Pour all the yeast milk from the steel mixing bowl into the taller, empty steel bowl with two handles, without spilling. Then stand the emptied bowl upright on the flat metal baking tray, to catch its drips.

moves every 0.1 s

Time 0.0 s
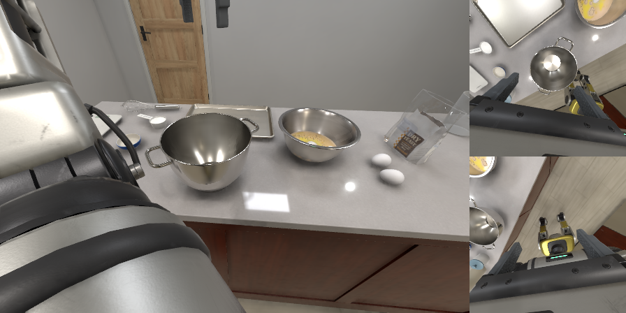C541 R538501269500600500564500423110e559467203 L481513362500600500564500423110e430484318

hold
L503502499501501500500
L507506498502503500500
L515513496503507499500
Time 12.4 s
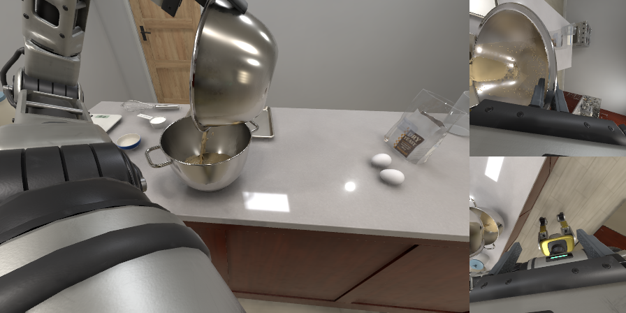C541 R538501269500600500564500423110e559467203 L498509341581557511558424470013e413537330

L491495502498501492500
L490495502498500492500
L490496502499500492500
L489497502499500492500
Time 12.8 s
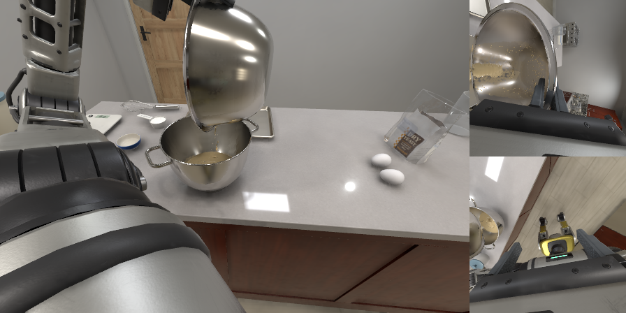C541 R538501269500600500564500423110e559467203 L494507342588546509546416472013e412544328

L489497502498500492500
L489497502498500493500
L490497502499501494500e497511494
L490497502499501494500e496511493
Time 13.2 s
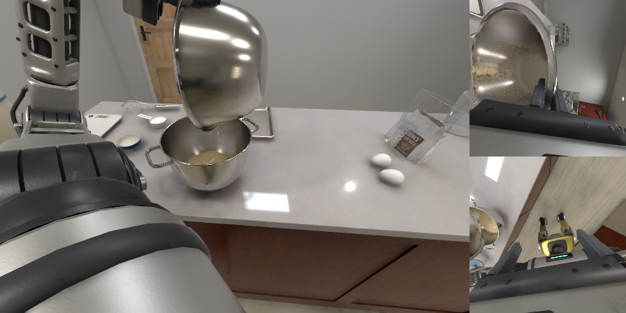C541 R538501269500600500564500423110e559467203 L489506343592537507538411474013e411550326

L491498502498500493500
L491498502499500494500
L491499502499500494500
L491499502499500494500
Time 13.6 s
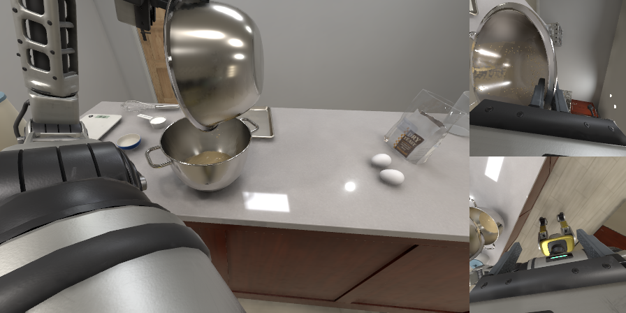C541 R538501269500600500564500423110e559467203 L485506344596529506530407476013e410555324

L491499501499500495500
L493499501499500496500
L496499501
L498499500500500498500
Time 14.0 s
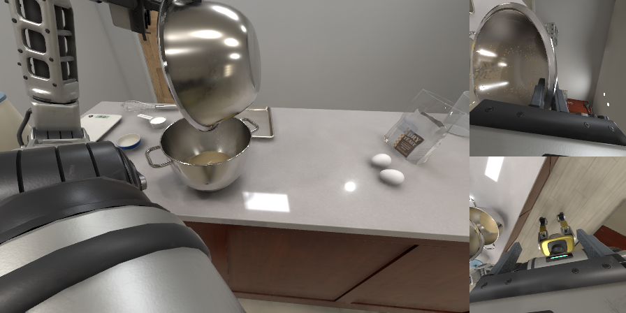C541 R538501269500600500564500423110e559467203 L482506345597525506526406477013e410559322

hold
hold
hold
hold
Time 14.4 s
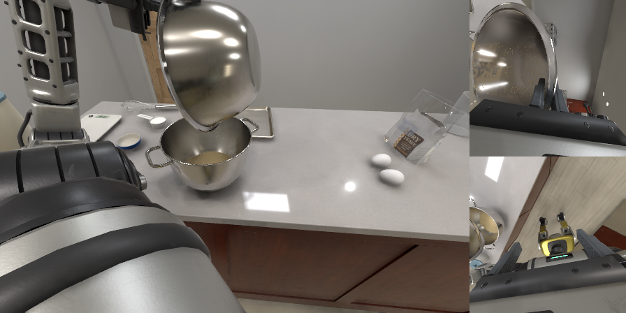C541 R538501269500600500564500423110e559467203 L482506345597525506525406477013e410559322

hold
L501499500
hold
hold
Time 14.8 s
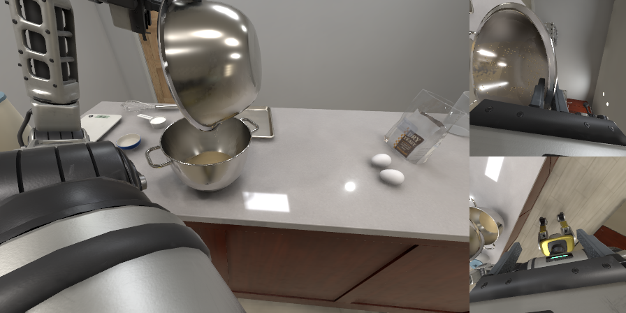C541 R538501269500600500564500423110e559467203 L483506345597525506525406477013e410559322

L500499500
hold
hold
hold
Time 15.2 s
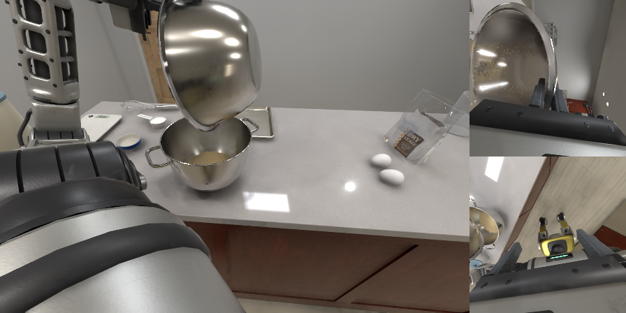C541 R538501269500600500564500423110e559467203 L483506345597525506525406477013e410559322

hold
hold
hold
hold
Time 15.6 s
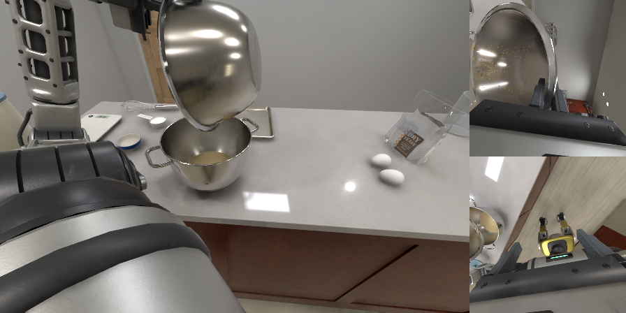C541 R538501269500600500564500423110e559467203 L483506345597525506525406477013e410559322

hold
hold
hold
hold
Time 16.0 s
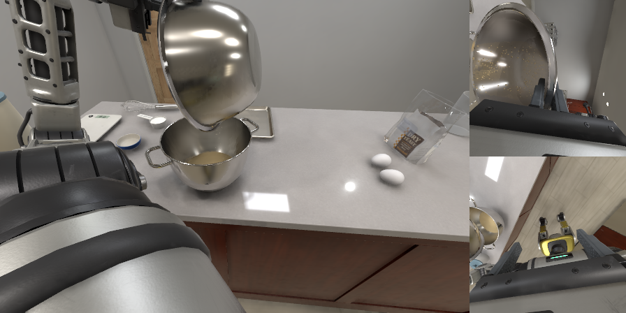C541 R538501269500600500564500423110e559467203 L483506345597525506525406477013e410559322

hold
hold
hold
hold
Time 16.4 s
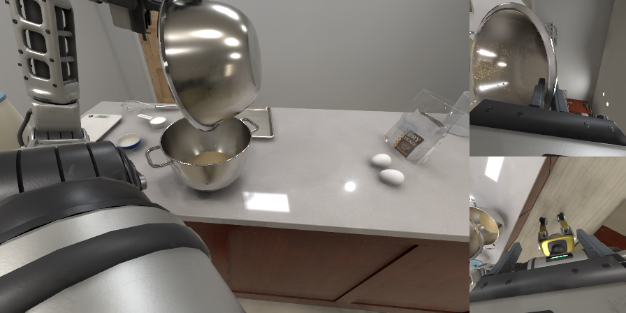C541 R538501269500600500564500423110e559467203 L483506345597525506525406477013e410559322

hold
hold
hold
hold
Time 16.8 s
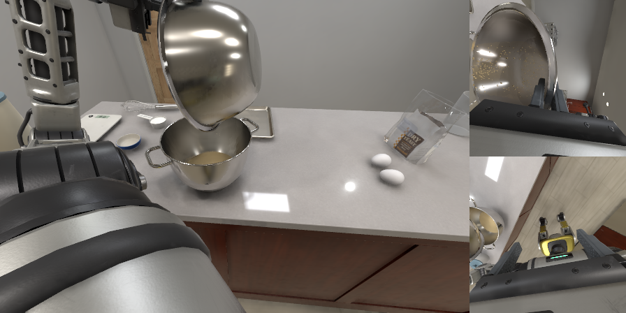C541 R538501269500600500564500423110e559467203 L483506345597525506525406477013e410559322

hold
hold
hold
hold
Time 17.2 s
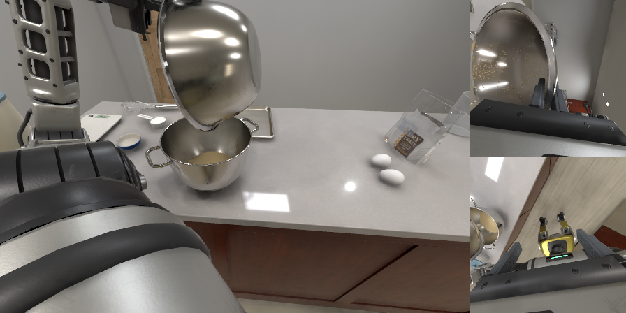C541 R538501269500600500564500423110e559467203 L483506345597525506525406477013e410559322

hold
hold
hold
hold
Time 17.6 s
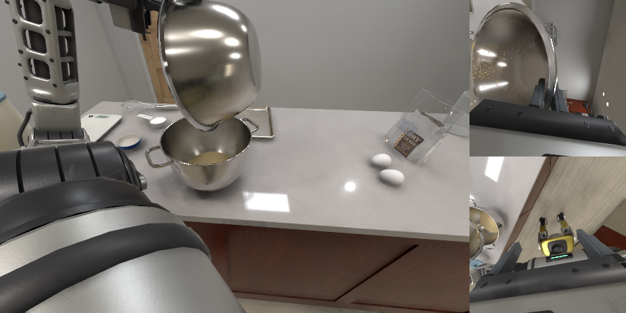C541 R538501269500600500564500423110e559467203 L483506345597525506525406477013e410559322

hold
hold
hold
hold
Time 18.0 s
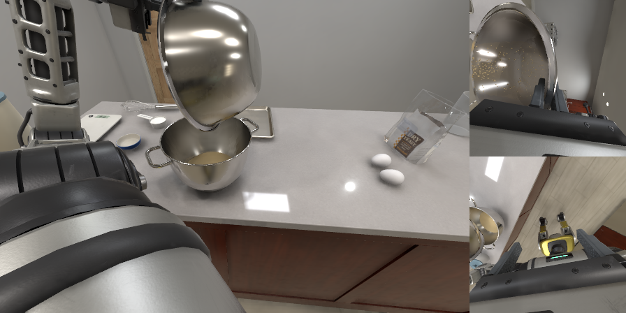C541 R538501269500600500564500423110e559467203 L483506345597525506525406477013e410559322

hold
hold
hold
hold
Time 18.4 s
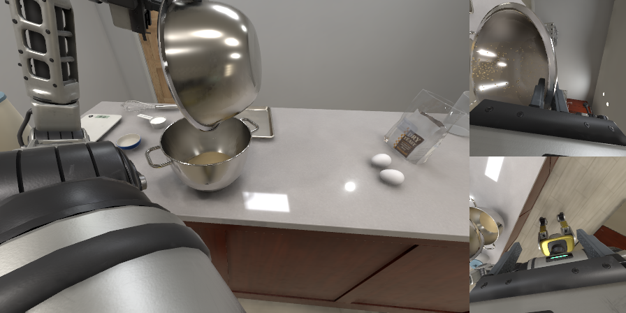C541 R538501269500600500564500423110e559467203 L483506345597525506525406477013e410559322

hold
hold
hold
hold
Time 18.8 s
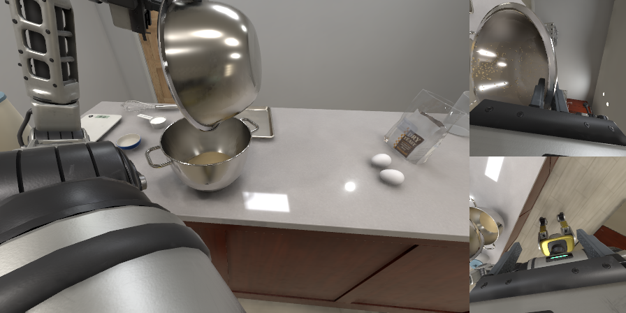C541 R538501269500600500564500423110e559467203 L483506345597525506525406477013e410559322

L505499499500500502500
L510500497501500505500
L518501495503500509500
L524501494504500513500
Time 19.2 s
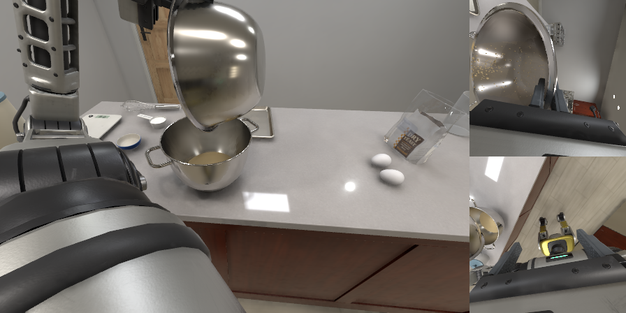C541 R538501269500600500564500423110e559467203 L488506343593535507536410475013e410554324

L527503494504499516500
L526505494504499517500
L523507495504499517500
L520508496504499517500
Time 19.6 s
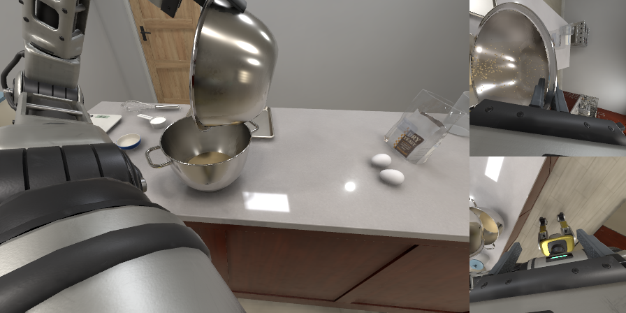C541 R538501269500600500564500423110e559467203 L499509341581558511558425470013e413538330

L520510496504500517500
L520511496505500517500
L521511496505499517500
L522511497504500518500
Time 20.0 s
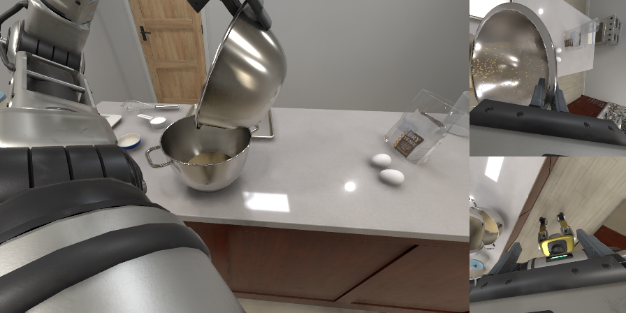C541 R538501269500600500564500423110e559467203 L508514339562577516576445466013e419522334

L522511506504502518500
L522511516505504517500e530470507
L519512527505506516500
L516513536505508515500
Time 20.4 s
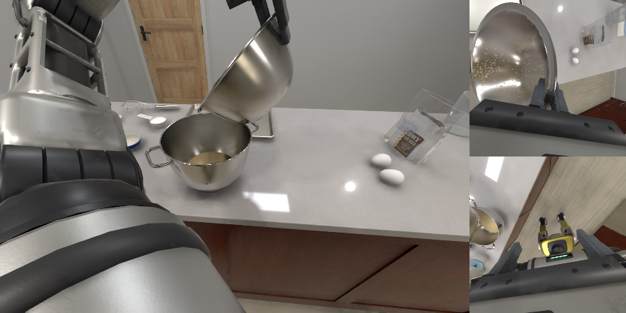C541 R538501269500600500564500423110e559467203 L517520348542589518585469457013e431509336

L510515542505508515500
L505518545506508515500
L501520547507509515500
L498522548507509515500
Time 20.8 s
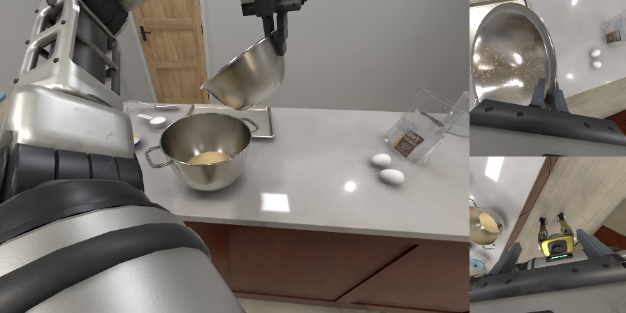C541 R538501269500600500564500423110e559467203 L520528367524595522582492444013e442504338

L495525548507508515500
L492527548508508514500e518505507
L489529547509508514500e515508507
L488530545509508513500e513508506
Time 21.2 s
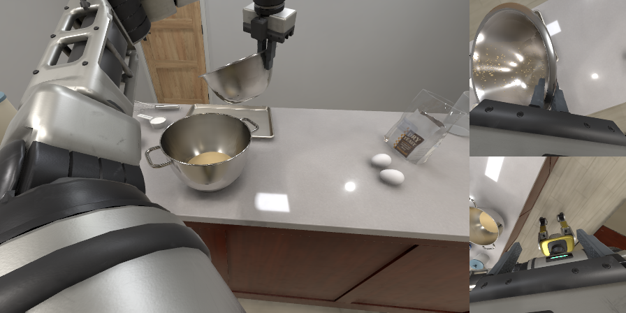C541 R538501269500600500564500423110e559467203 L517541388507595531574516434013e449506341

L487531543509507512500
L485533541508507512500e510505504
L484536538508506511500e508504503
L485538536509506510500e507504502
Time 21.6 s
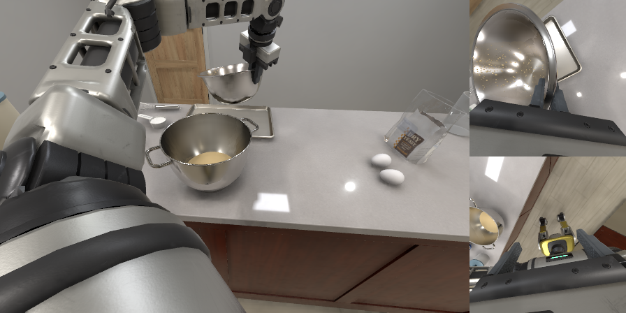C541 R538501269500600500564500423110e559467203 L511557405496591541562535430013e454509342

L485540532509505510500e509505503
L485543527508505509500e510506504
L487546521506504506500e510507504
L489547516505503504500e511510505
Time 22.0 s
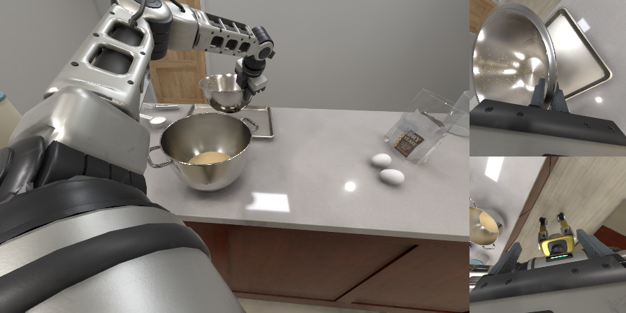C541 R538501269500600500564500423110e559467203 L506576417489586550553548430013e458512344

L493543509e511511505
L497535503502500501500e512507503
L499522500
L500511499
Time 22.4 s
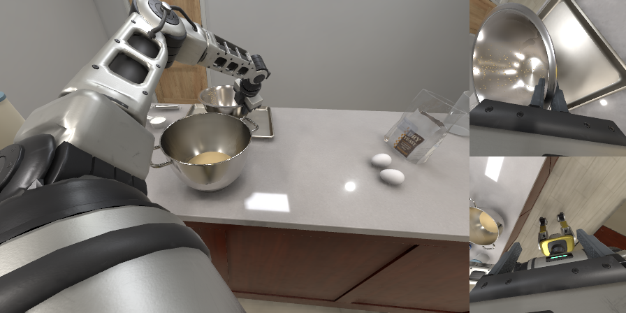C541 R538501269500600500564500423110e559467203 L505589418488584552552550431013e461515345

L500505499
hold
hold
L499503500498500501539
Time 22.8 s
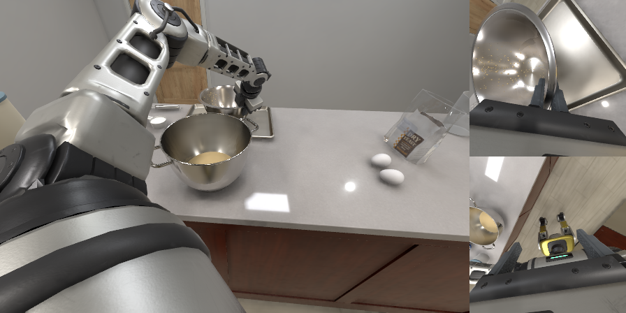C541 R538501269500600500564500423110e559467203 L505590418488584553551551431013e462516345

hold
hold
hold
L500499499
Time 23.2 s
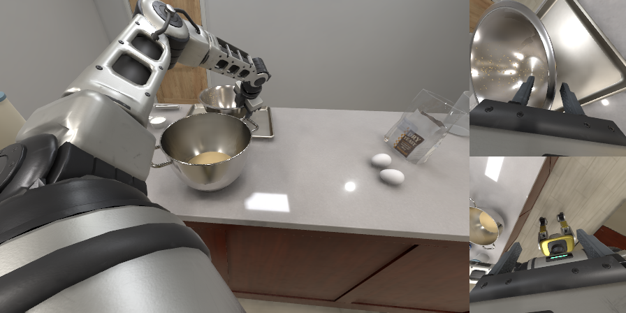C541 R538501269500600500564500423110e559467203 L505591418487584552551551431052e463516345

L501494496
L502487493
L503476488
L504466483
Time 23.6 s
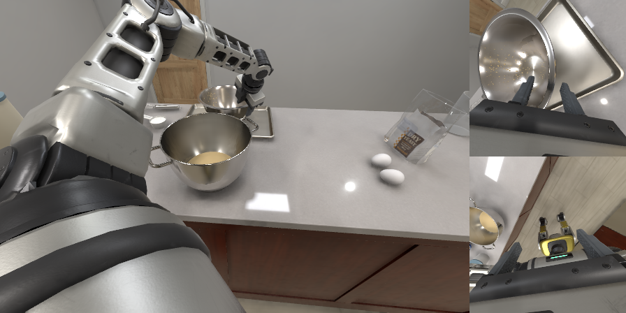C541 R538501269500600500564500423110e559467203 L506583414487584552551551430052e460512344

L504459482
L504456484
L503456488
L502459491
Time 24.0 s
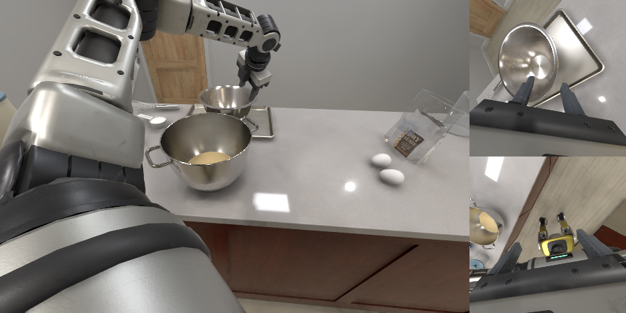C541 R538501269500600500564500423110e559467203 L507564408488584552551551431052e456504341

L502470494
L501481497
L501491499
hold
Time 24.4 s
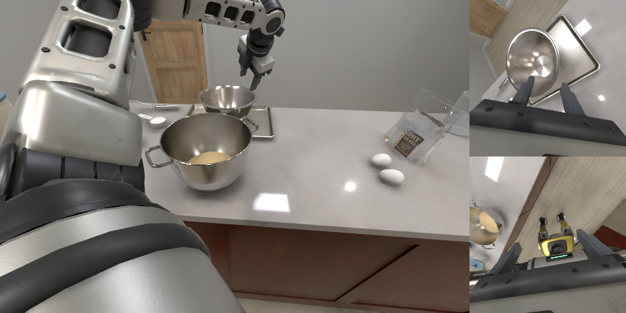C541 R538501269500600500564500423110e559467203 L508557407487585552551550430052e455500339

L500500500
hold
hold
hold
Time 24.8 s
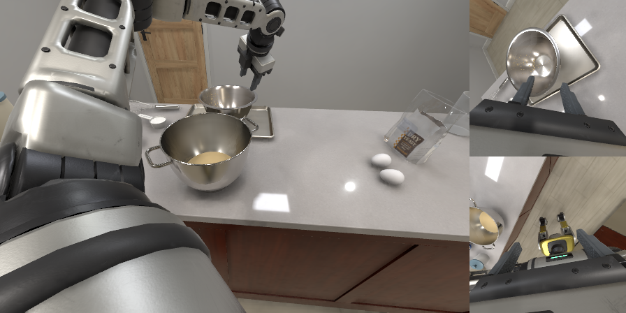C541 R538501269500600500564500423110e559467203 L508557407487584552551550430052e455500339

hold
hold
L499501500
hold
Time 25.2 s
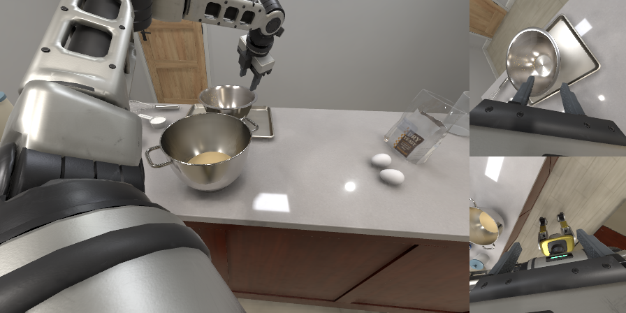C541 R538501269500600500564500423110e559467203 L507557407487585552551550430052e455500339

L500500500
hold
hold
hold
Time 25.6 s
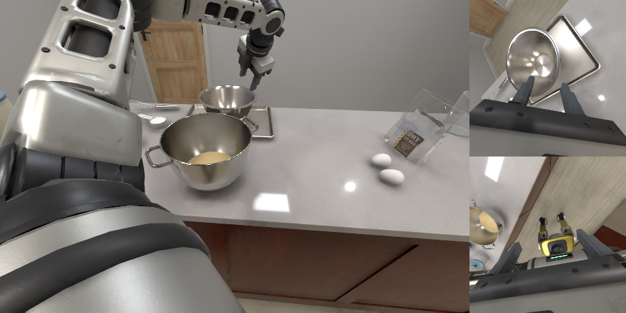C541 R538501269500600500564500423110e559467203 L507557407487585552551550430052e455500339

hold
hold
hold
hold
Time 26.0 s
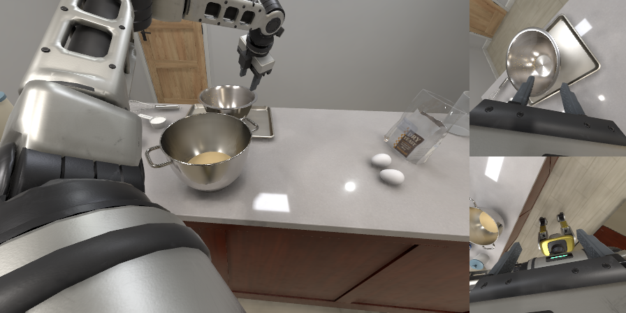C541 R538501269500600500564500423110e559467203 L507557407487585552551550430052e455500339

hold
hold
hold
hold
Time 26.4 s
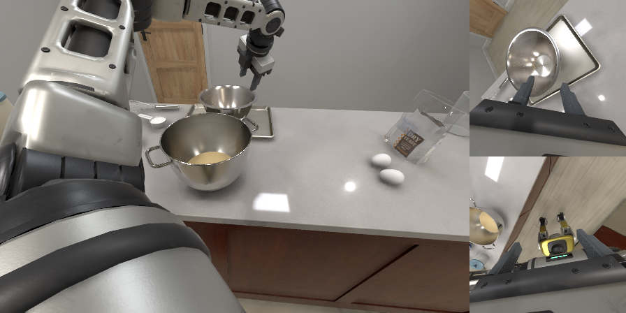C541 R538501269500600500564500423110e559467203 L507557407487584552551550430052e455500339

hold
hold
hold
hold
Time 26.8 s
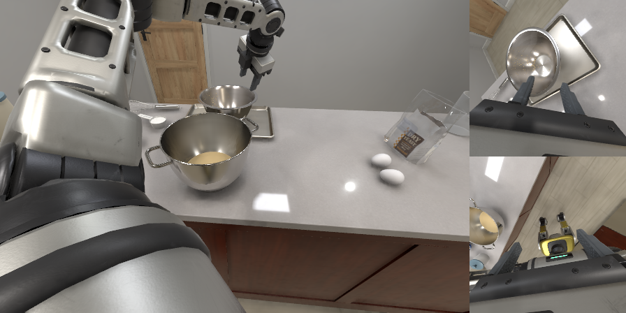C541 R538501269500600500564500423110e559467203 L507557407487584552551550430052e455500339

done
